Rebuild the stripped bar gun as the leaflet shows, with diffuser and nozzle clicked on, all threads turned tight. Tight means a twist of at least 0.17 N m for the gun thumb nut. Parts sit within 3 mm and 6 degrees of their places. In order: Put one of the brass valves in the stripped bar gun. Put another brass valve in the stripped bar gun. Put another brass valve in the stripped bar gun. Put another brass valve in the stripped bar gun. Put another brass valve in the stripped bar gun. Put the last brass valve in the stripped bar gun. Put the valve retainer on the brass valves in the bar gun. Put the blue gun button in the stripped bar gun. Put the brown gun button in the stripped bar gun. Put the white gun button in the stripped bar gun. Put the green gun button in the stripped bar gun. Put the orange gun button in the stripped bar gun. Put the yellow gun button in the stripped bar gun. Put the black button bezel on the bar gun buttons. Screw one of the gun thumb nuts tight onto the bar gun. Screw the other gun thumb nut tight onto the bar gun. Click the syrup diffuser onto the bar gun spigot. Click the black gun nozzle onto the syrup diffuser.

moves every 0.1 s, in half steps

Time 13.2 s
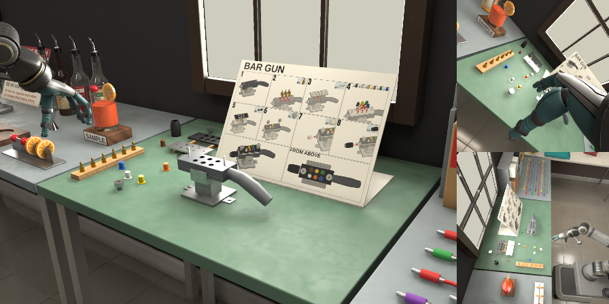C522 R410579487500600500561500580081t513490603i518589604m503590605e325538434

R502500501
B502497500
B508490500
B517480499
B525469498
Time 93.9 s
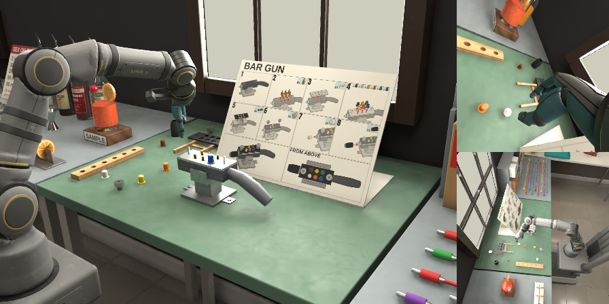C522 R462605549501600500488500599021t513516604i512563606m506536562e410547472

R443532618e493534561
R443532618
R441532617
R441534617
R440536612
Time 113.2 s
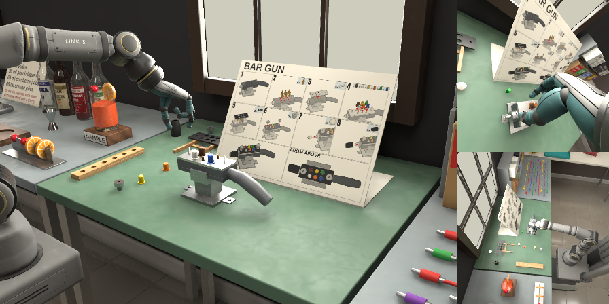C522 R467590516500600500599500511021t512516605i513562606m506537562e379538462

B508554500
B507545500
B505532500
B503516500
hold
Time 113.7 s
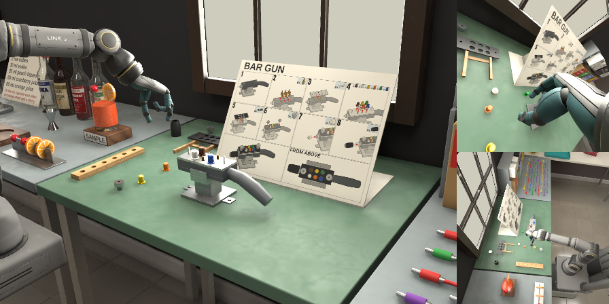C522 R452590531501600500599499511021t512516605i513562606m506537562e365538477

hold
hold
hold
hold
hold
R529512496497510501500
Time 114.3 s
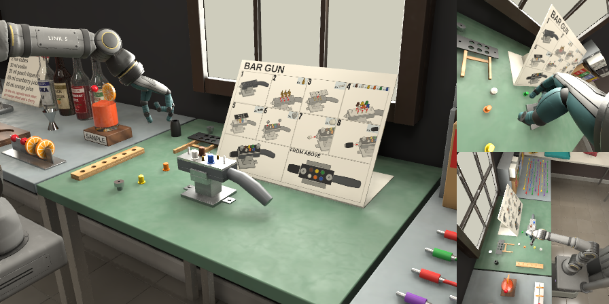C522 R453590531500600500599500511021t512516605i513562606m506537562e365538477

R556526492497520503500
R585546488495530502500
R598562486495536502500
R603574484496538501500
R604580482498540499500
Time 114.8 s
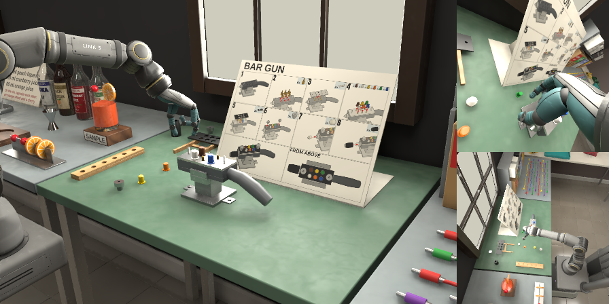C522 R470601528498600497599502488021t512516605i513562606m506537562e379541484

R602582477501540498500
R597582478501540496500
R580578480504536495500
R559572485505530493500
R532548493504520495500
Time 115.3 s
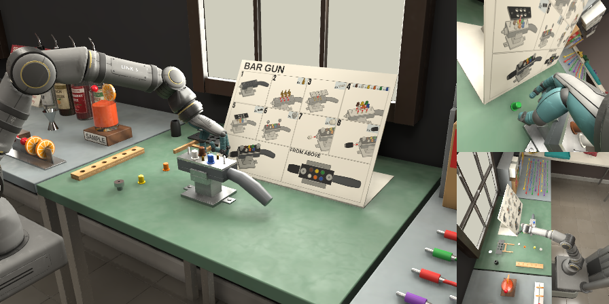C522 R486616524499600499594501465021t512516605i513562606m506537562e396550492

R516526497
hold
hold
hold
R498512499t500504500i500496500
R498524499t500507500i500494500
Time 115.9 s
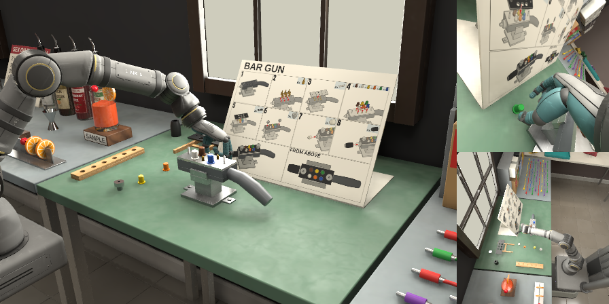C522 R488619524500600500592500461020t512517605i513562606m506537562e398551493

R498532499i500494500
R500528500t500506500i500494500
R500520500t500505500i500494500
Rt500505500i500494500
Rt500506500i500494500
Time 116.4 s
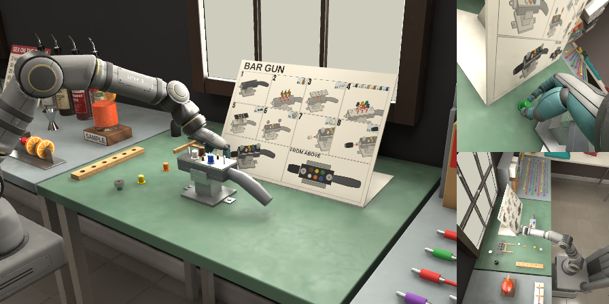C522 R488625524500600500592500461006t512526605i513552606m506537562e399552494

Rt500506500i501493500
R500496500t500503499i500496499
R500490500500498500500t501506497i501493497m500500499
R504468495501490498500m500500497
R507444488501482498500t501509498i501492498
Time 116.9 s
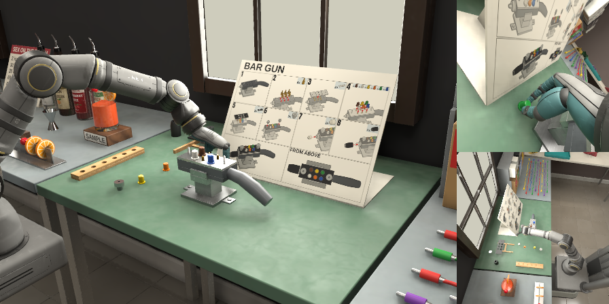C522 R488623524500600500593500462003t513527604i513549605m506537561e398552493

R510420472501472498500m500500497
R514406456501464498500
R515400442501460498500m500500497
R512402430501460498500
R504406423500460500500
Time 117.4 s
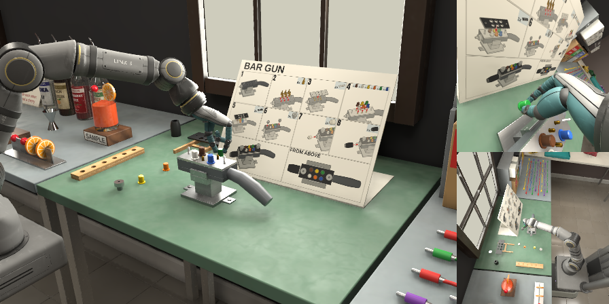C522 R490605515502600501599499485003t513528605i513550606m506537557e393546484

R498416416500462500500
R492440421499462502500
R492468429499464502500
R494498453499474502500
R498518476497486501500
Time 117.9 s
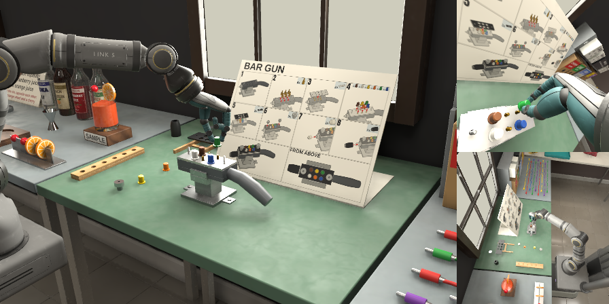C522 R489594500501600501599499510003t513528605i513550606m506537556e387542476

R501522492
R501514498
hold
hold
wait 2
R502504501503500499500
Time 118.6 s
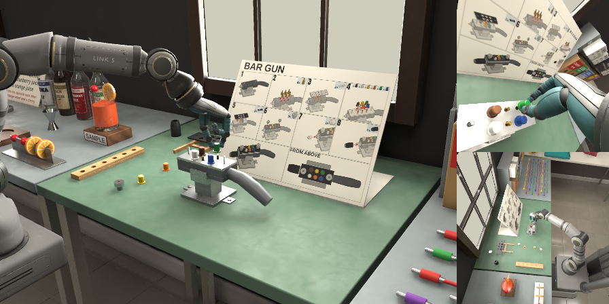C522 R489597499500600500599500513003t513528605i513550606m506537556e387543475

R503508499
R503512499
R500514500501500498500
R500516500
R500516500
